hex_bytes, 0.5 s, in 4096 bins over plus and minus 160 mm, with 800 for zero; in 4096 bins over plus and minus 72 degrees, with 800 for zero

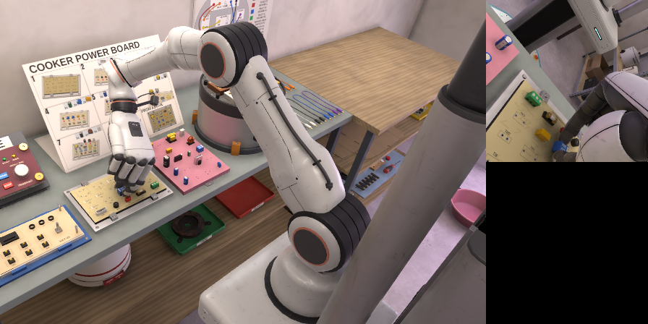R -205 752 751, -29 92 -26, 65 -1 -76, 1, tips 19 51 176, 23 82 178, 10 64 89, -15 60 80, -31 59 72. Base. Camera 780, 9 64 77, 99 -15 0

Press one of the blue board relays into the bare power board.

7CA7FB79F800800800FFF7F97D08127F982A80F8008008008038127F0800800800800800800
